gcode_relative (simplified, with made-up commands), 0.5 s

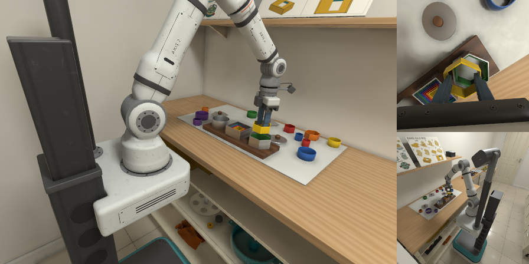R 519 -112 112, 0 0 -100, -51 -86 0, 41. Base. Camera -187 -531 433, 59 68 -43, 77 -64 4

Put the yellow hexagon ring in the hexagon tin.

G91 G1 X-11.5 Y-10.2 Z-9.5 A0.6 B0.1 C1.4 S44.4
